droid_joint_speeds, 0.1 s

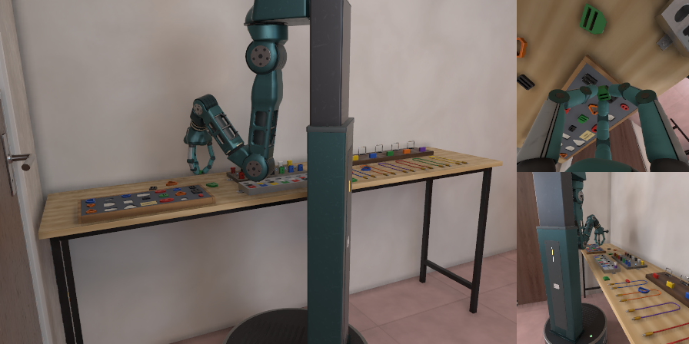R joints 2 0 145 -25 -107 -158, 357 -56 93, 3 -2 -100, -78 63 -3, 20, tips 0 -18 153, 16 9 152, -16 9 152. Torso joints 615. Base. Camera -294 1246 426, 30 -92 -24, -95 -31 -3

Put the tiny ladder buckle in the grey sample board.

[-0.90, -0.07, -0.08, 0.31, 0.16, -0.24, 0.97, 0.000, 0.000, 0.000, 0.000, 0.000, 0.000, 0.000, 0.000, 0.000, 0.000, 0.000, 0.000, 0.00]
